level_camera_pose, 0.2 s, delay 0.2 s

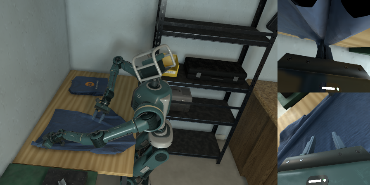R -206 1119 1274, -36 71 -60, -86 0 52, 53. L -564 1202 1072, -82 57 3, -4 0 -100, 3. Base. Camera 2025, 5 55 83, 100 -9 0
R449780568464571440414500552053 L359800518418557503496500400003 B500500500

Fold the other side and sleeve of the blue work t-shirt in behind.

R465782551478571433405501532054 L359801518418557503496500400003
